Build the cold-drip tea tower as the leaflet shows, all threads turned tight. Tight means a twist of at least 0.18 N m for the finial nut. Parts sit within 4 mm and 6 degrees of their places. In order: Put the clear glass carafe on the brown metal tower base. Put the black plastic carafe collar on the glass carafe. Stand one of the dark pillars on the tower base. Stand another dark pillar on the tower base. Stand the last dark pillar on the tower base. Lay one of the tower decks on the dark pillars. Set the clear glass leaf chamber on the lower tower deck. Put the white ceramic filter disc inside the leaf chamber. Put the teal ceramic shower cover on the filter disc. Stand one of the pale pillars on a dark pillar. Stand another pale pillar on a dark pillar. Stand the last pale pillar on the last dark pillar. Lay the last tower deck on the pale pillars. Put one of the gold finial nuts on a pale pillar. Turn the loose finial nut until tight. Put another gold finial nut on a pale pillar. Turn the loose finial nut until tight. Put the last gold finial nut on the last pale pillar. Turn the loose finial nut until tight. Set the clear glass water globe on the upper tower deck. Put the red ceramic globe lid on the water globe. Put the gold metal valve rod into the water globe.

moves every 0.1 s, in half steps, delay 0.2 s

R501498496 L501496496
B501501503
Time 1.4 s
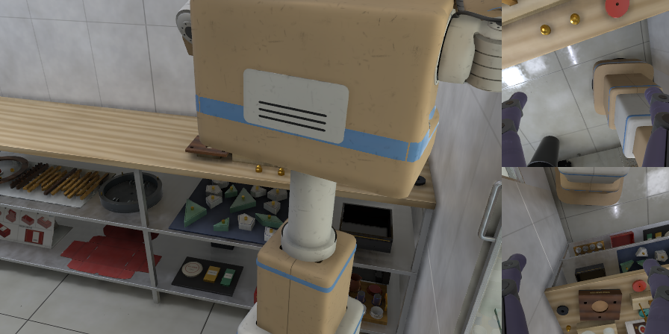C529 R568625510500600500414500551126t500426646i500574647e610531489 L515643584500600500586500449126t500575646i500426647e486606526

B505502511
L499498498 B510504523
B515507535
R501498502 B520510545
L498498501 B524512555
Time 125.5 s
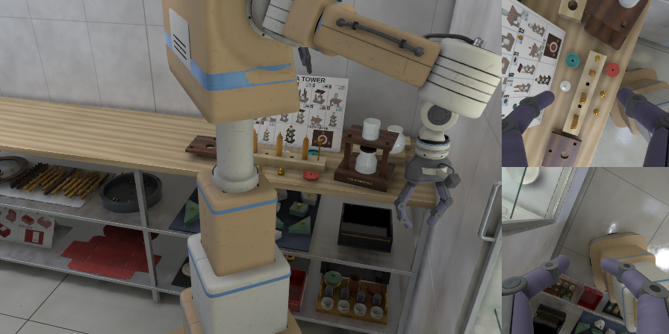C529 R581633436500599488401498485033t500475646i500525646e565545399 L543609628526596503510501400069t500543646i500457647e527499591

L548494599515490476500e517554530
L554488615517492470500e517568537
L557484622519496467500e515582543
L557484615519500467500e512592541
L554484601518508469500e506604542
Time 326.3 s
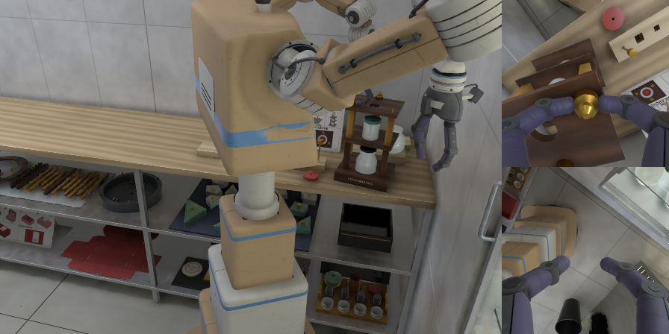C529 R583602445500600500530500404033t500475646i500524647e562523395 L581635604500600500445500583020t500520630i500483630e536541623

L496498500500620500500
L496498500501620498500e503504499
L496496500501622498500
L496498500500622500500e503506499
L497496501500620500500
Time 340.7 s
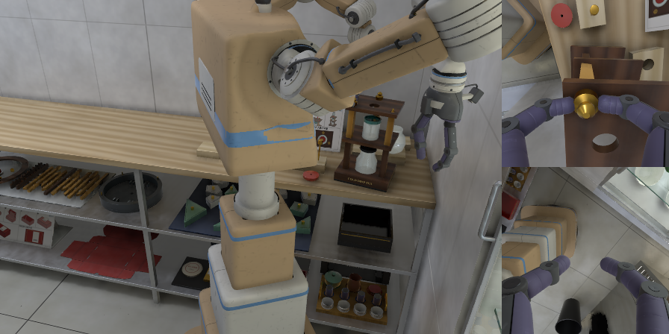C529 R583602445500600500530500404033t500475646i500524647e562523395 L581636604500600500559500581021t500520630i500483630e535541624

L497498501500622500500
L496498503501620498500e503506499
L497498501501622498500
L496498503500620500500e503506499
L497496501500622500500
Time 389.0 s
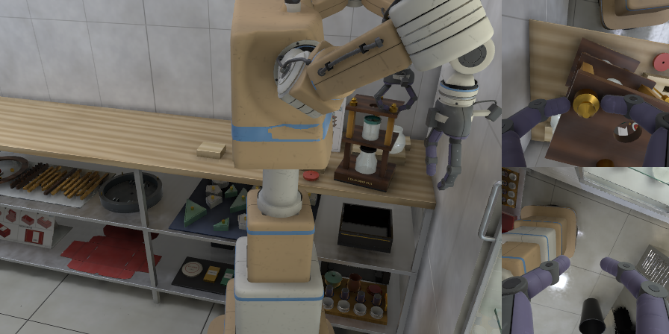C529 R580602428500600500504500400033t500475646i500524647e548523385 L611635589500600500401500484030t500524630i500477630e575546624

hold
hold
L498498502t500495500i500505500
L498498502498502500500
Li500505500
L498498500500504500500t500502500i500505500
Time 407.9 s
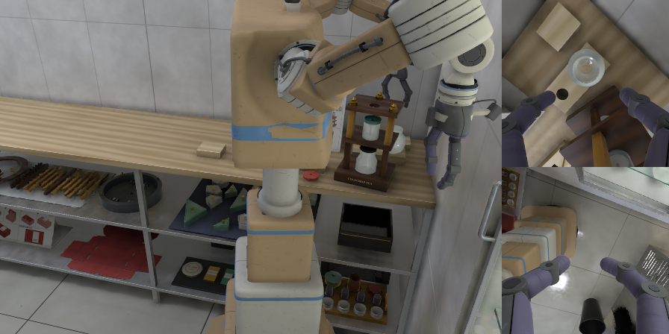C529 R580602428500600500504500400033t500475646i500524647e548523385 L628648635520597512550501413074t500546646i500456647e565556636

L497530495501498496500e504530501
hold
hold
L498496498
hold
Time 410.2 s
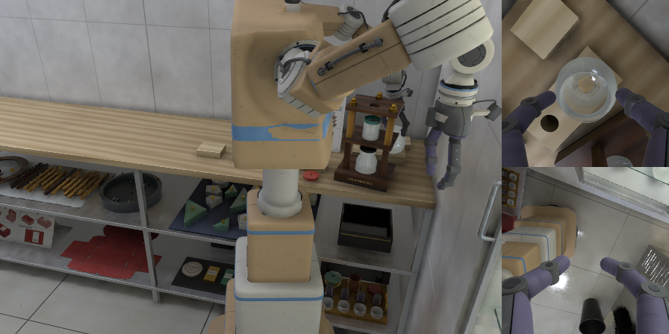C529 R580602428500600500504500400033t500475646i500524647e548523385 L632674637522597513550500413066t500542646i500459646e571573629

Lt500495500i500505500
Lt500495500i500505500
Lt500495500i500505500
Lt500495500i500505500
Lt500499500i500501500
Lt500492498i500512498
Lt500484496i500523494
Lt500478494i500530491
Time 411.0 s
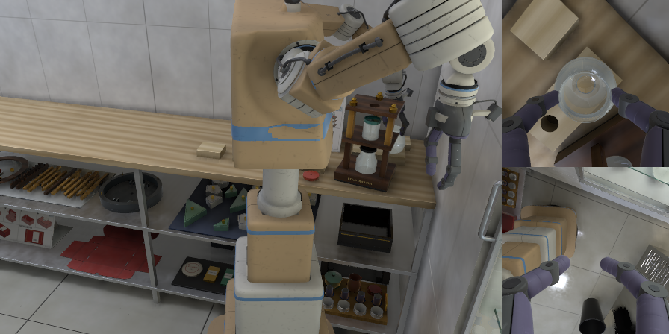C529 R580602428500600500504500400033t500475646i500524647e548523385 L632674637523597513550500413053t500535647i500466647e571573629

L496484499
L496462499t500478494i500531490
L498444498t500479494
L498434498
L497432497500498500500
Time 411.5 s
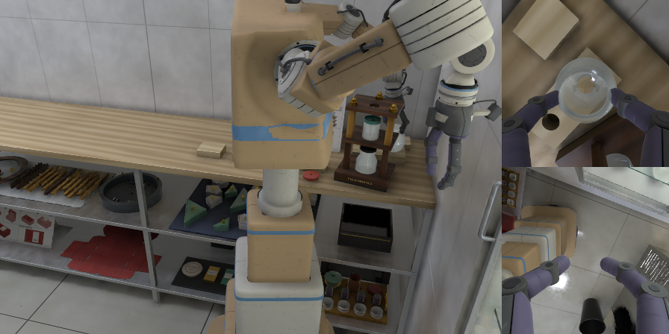C529 R580602428500600500504500400033t500475646i500524647e548523385 L632669637523597513550500413049t500533646i500467646e570569631

L493432494
L490424492500496502500
L487404485500494502500
L484392482500492500500
L482386482500492500500
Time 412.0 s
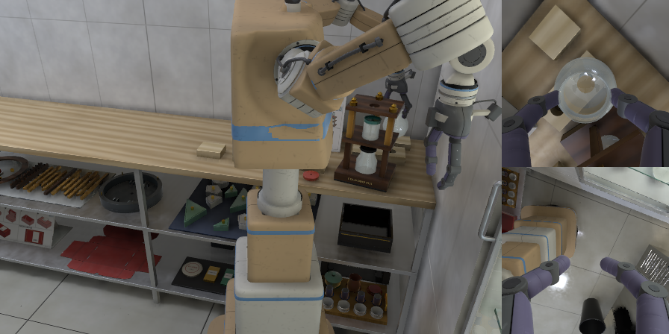C529 R580602428500600500504500400033t500475646i500524647e548523385 L631651636522597513552500415049t500533646i500467646e566558635

L480382481500492502500e490440498
L482382482500492502500e492426488
L482382480500490502500e492420482
L482382480500490502500e491420475
L482384480500492502500e490420469
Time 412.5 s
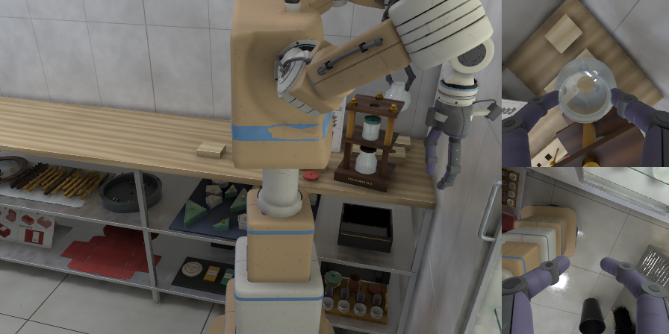C529 R580602428500600500504500400033t500475646i500524647e548523385 L627622632522596515558499418049t500533646i500467646e561541636

L480384481502492500500e486414462
L472394471502490500500e480416461
L458410458500490502500e475428466
L445440443500492502500e471442473
L435472432500492502500e472462486
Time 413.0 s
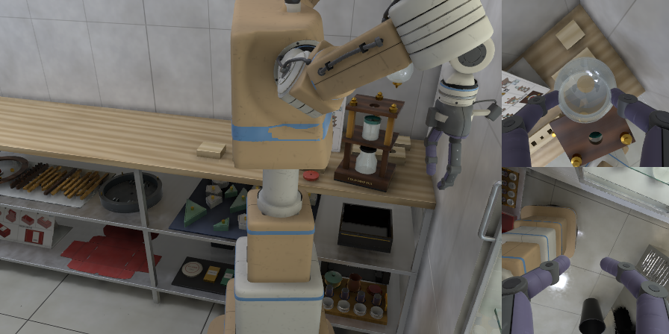C529 R580601428500600500504500400033t500475646i500524647e548523385 L621594626521596517564500423049t500533646i500467646e555521629

L430502429500492502500e480482496
L432522430500492502500e492496500
L439536435498492502500e504502499
L449546444498494502500e513506499
L462550459498496502500e519510498
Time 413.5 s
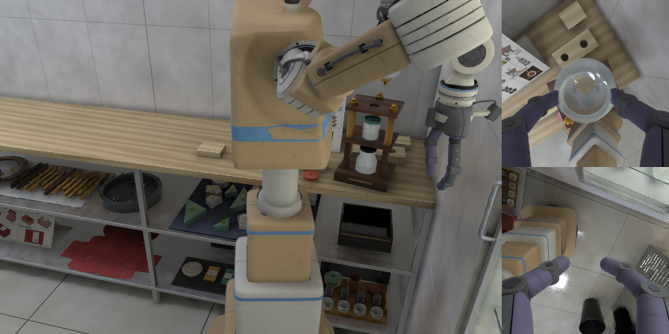C529 R580602428500600500504500400033t500475646i500524647e548524385 L605592609519596519569500428049t500533646i500467646e550516628

L477548476
L490532492
L495514497
hold
hold
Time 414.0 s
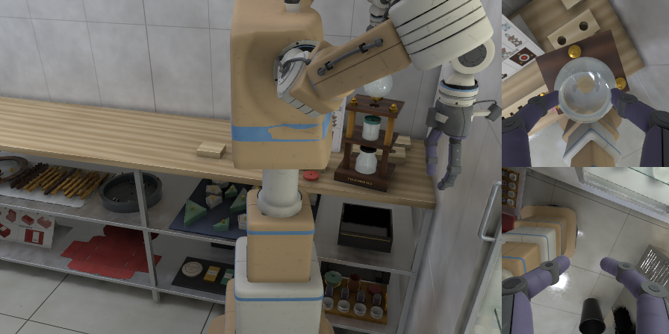C529 R580602428500600500504500400033t500475646i500524647e548523385 L598603602518597518571500430049t500533646i500467646e553519628

hold
hold
L498498502
L497498503
hold
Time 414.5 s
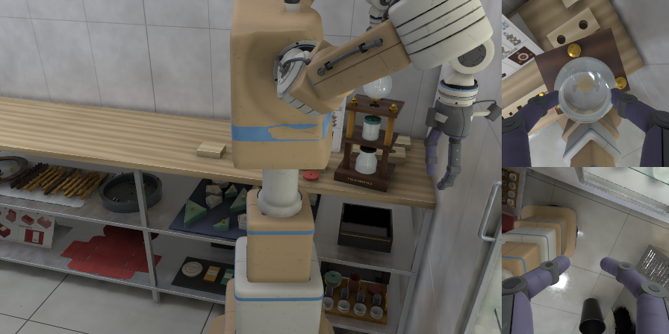C529 R580602428500600500504500400033t500475646i500524647e548523385 L598603602518597518571500430049t500533646i500467646e553519628

hold
L498496500
hold
hold
L498498500502500498500
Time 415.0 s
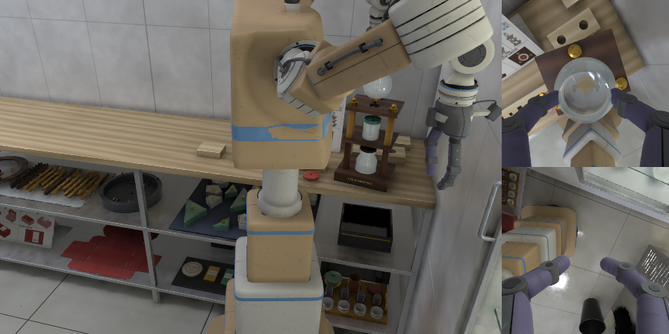C529 R580602428500600500504500400033t500475646i500524647e548523385 L598604602518597518571500430049t500533646i500467646e553519628

L498502500
L498506498
L498508500
L498508500
L496508499
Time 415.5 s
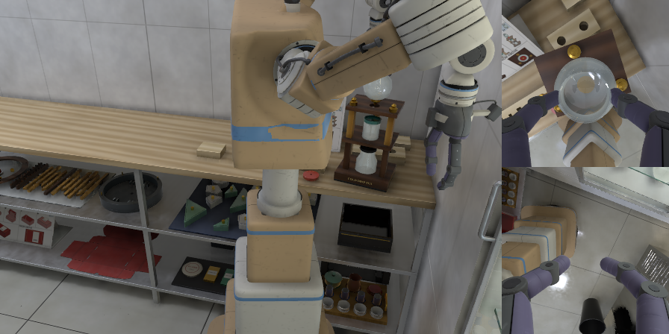C529 R580602428500600500504500400033t500475646i500524647e548523385 L599605602519596519571500430049t500533646i500467646e554519628

L496508499
L496508501
L498508500
L498508500
L498508500
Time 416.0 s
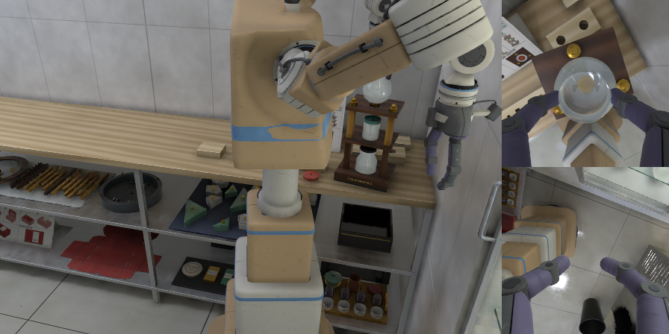C529 R580602428500600500504500400033t500475646i500524647e548523385 L599608602519596519571500430049t500533646i500467646e556521628

L496508501
L496508501
L496510499
L498510500
L498506500
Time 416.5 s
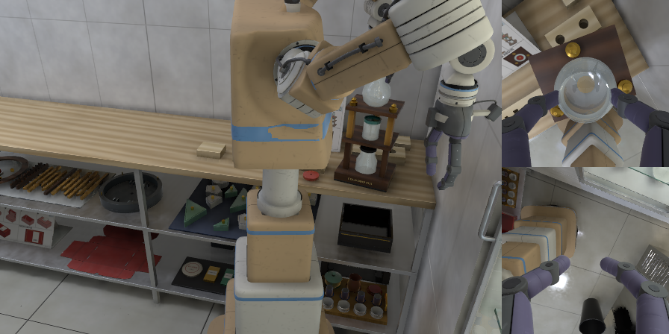C529 R580602428500600500504500400033t500475646i500524647e548523385 L599612602519596519571500430049t500533646i500467646e557522628

hold
L498496502
L498496502
hold
hold
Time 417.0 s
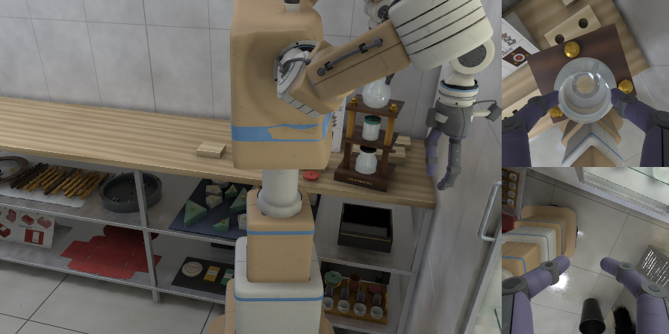C529 R580602428500600500504500400033t500475646i500524647e548523385 L599612602519596519571500430049t500532646i500467646e558523628

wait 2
Lt500489498i500516497
L498498502t500501500i500501500
Lt500502500i500498500
Lt500504500i500496500
Lt500510500i500490500
Lt500515500i500486500
Lt500511500i500490500
Lt500504500
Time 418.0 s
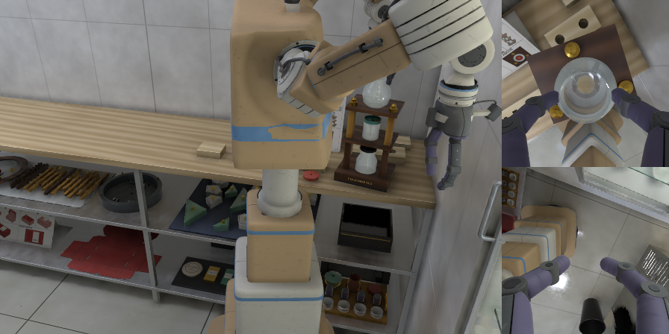C529 R580602428500600500504500400033t500475646i500524647e548523385 L599612602519596519571500430063t500540646i500461647e557523628

hold
hold
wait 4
L495484497
L489462493
L487444487
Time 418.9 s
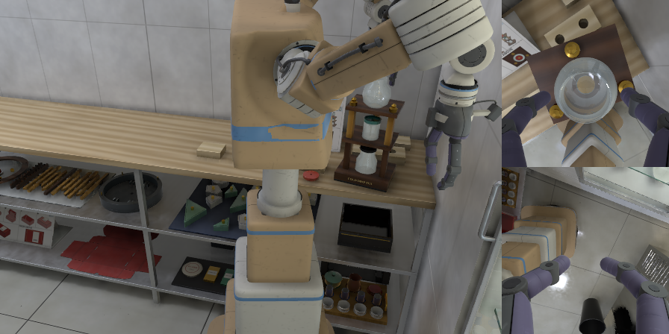C529 R580602428500600500504500400033t500475646i500524647e548523385 L599612602518596519571500430078t500548646i500453647e557522628

L486434480
L491442465502502500500
L502464443502506498500
L511486421503510497500
L518496402503512495500e543472415
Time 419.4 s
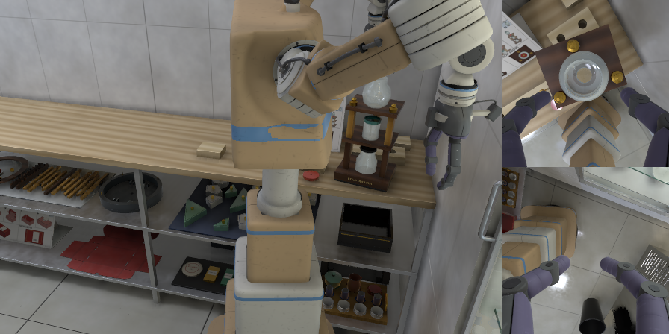C529 R580601428500600500504500400033t500475646i500524647e548523385 L597598596519596520570500429078t500548646i500453647e555514622

L519510396503514495500e547480408
L517528397503516495500e553496407
L513552413502518492500e557516416
L508578434502518492500
L505596458502516492500
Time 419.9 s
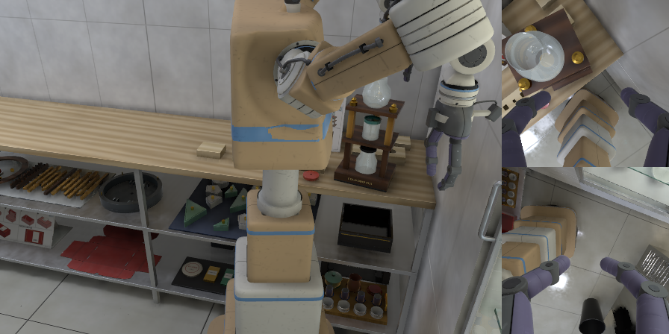C529 R580602428500600500504500400033t500475646i500524647e548523385 L602602571526594521561500421078t500548646i500453647e568511599

L504608474502514492500
L502608484502514492500
L499610487502514492500
L499608487501514494500e543586452
L501610488501514494500e537594455
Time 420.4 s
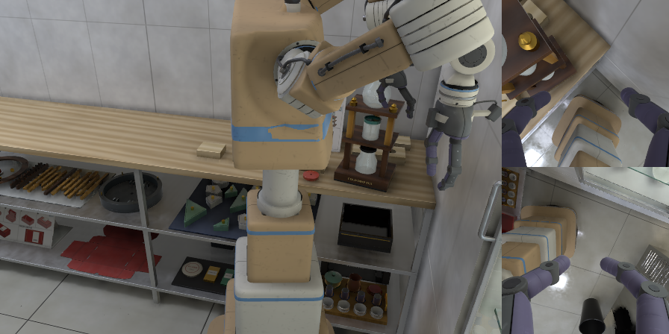C529 R580602428500600500504500400033t500475646i500524647e548523385 L604628561534592519550499413078t500547646i500453647e583529584

L501608488502514492500e532604468
L501610488504516493500e526620477
L501612488504516493500e517628487
L500608490502514492500e504626499
L500610490502514492500e494630509
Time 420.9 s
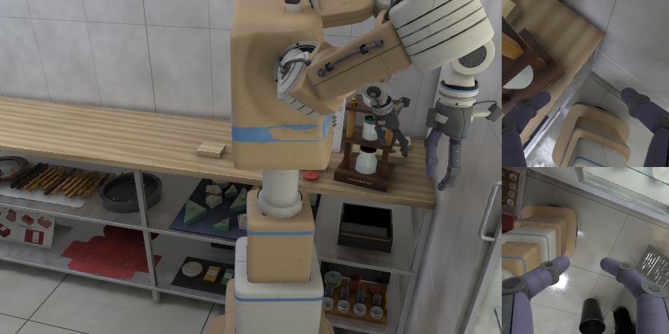C529 R580602428500600500504500400033t500475646i500524647e548523385 L605657556541590517539500408078t500547646i500453647e591557575

L500604490504514493500e485626519
L501584494503512495500e478604524
L500564498501508494500e480576524
L500536502501504496500e488542518
L499514506
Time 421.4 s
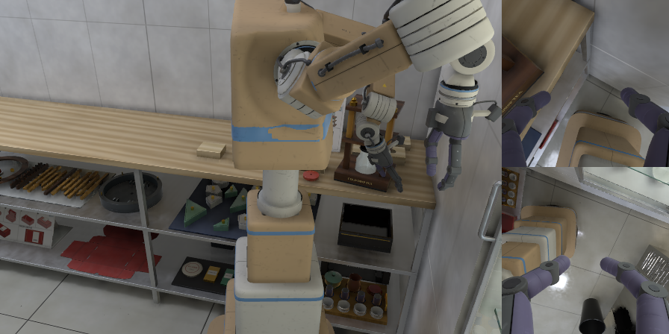C529 R580602428500600500504500400033t500475646i500524647e548523385 L606683552547587514528501404078t500547646i500453647e587585578

hold
hold
hold
hold
hold
L497498503
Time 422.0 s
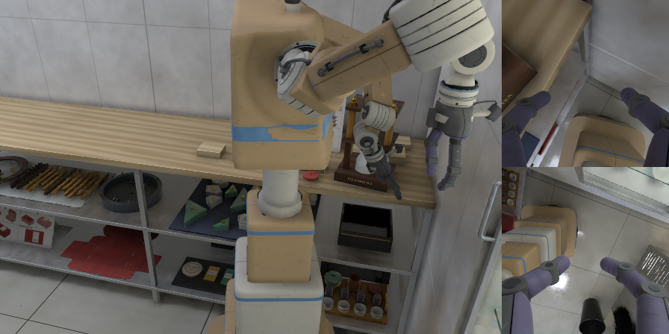C529 R580602428500600500504500400033t500475646i500524647e548523385 L606686552548587514527501404078t500547646i500453647e586587579

hold
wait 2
B498500505
B492499518
B483498536
B476497552
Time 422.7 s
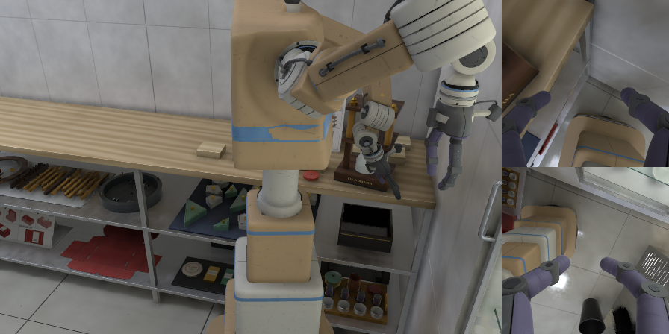C529 R581602429500600500506500400033t500475646i500524647e549523386 L604687554547587515529501404078t500547646i500453647e584587580

B472497561
B473497560
B476497554
B482498540
B491499520
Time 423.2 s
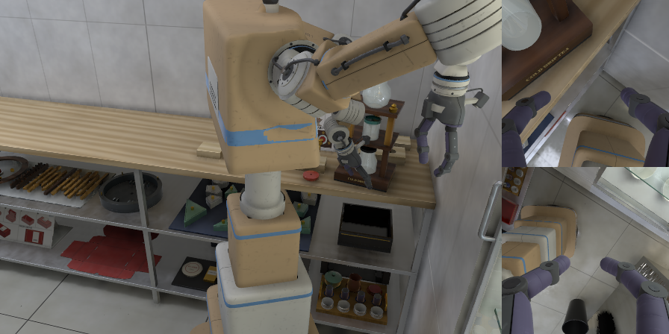C529 R582601442500600500526500403033t500475646i500524647e560523393 L580686569544587524547501412078t500547646i500453647e555587591

B495501513
B493505522
L496498503 B488510540
B483513554
B481515562
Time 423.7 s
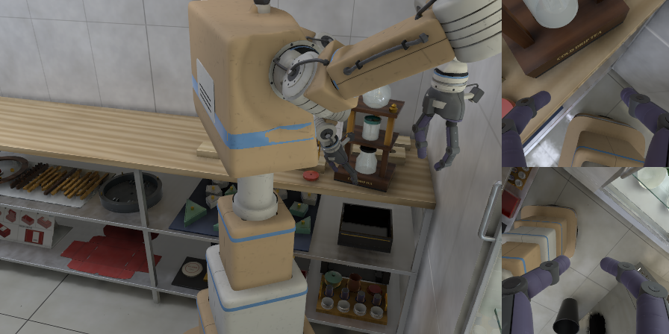C529 R584602450500600501535501406033t500475646i500524647e566523400 L569687576541587529556501417078t500547646i500453647e542587596

B480515562
B484512553
B488509538
B494505520
hold
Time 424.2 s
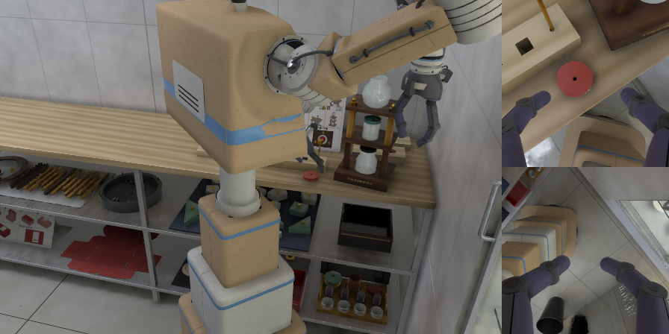C529 R582601472500600500553500415033t500475646i500524647e575523419 L543687593535587536571500429078t500547646i500453647e514587607

hold
hold
hold
hold
hold
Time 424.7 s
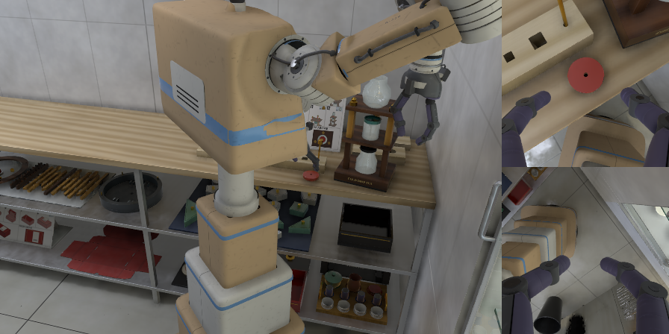C529 R582602473500600500553501415033t500475646i500524647e575523420 L542687593535587536571501430078t500547646i500453647e512587607

hold
hold
L499496499
L499496499499500499500e493504507
Le492506509
hold
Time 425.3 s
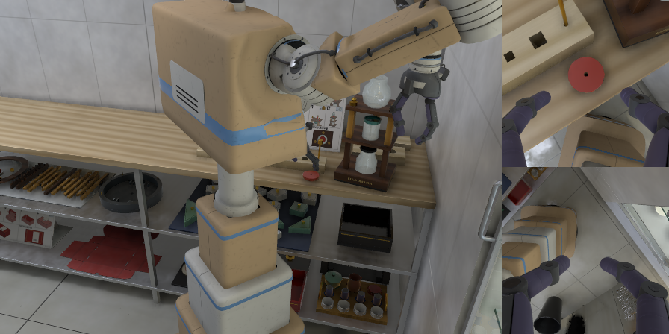C529 R582602473500600500553500415033t500475646i500524647e575523420 L542686593535587536571501430078t500547646i500453647e512588608

hold
hold
L508518510t500497500i500504500e486518509
L515542519t500490499i500514499e479530511
L520554526t500496500i500506500e476536508
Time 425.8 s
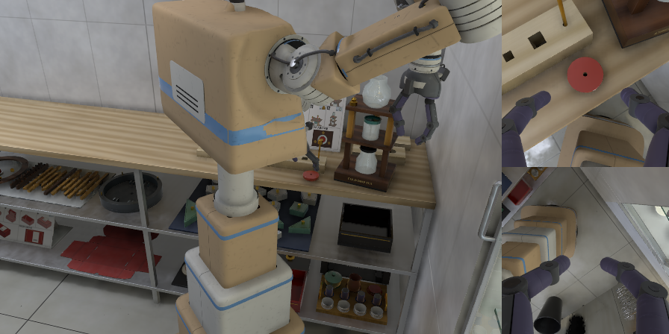C529 R582602473500600500553500415033t500475646i500524647e575523420 L543688594535587536571500430077t500547646i500454647e510590609

L521554527t500488499i500517498e480534501
L519548523500502497500t500503500i500495500e482532499
L514536518e484526499
L505518510i500490501e489514501
hold
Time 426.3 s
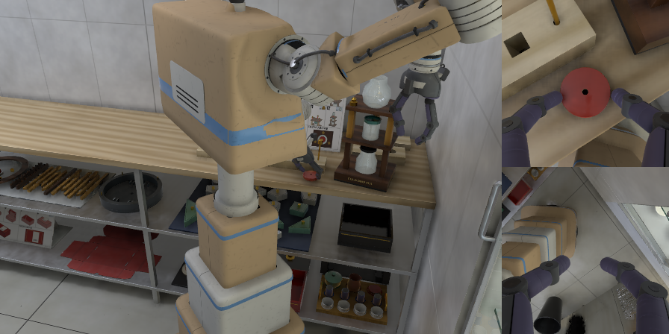C529 R582602473500600500553500415033t500475646i500524647e575524420 L548701599535586536571500430063t500541646i500462646e505598609

hold
hold
Lt500495500i500505500
hold
Lt500495500i500505500
Lt500495500i500505500
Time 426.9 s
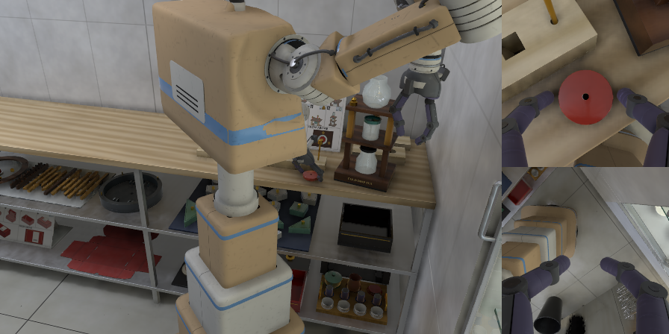C529 R582602473500600500553500415033t500475646i500524647e575523420 L549702600536586536571500430066t500542646i500459647e504599609

Lt500495500i500505500
Lt500495500i500505500
Lt500500501i500501500
Lt500495500i500508499
Lt500490498i500516497
Lt500486496i500521495
L497494500
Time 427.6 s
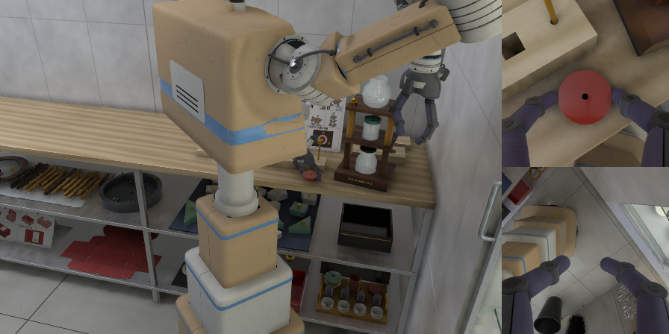C529 R582602473500600500553500415033t500475646i500524647e575523420 L549702600536586536571500430055t500536647i500464647e504599609

L499472499t500486497i500522495
L500446500500502500500
L504428501500504500500
L506418503500506500500
L511404502500508500500
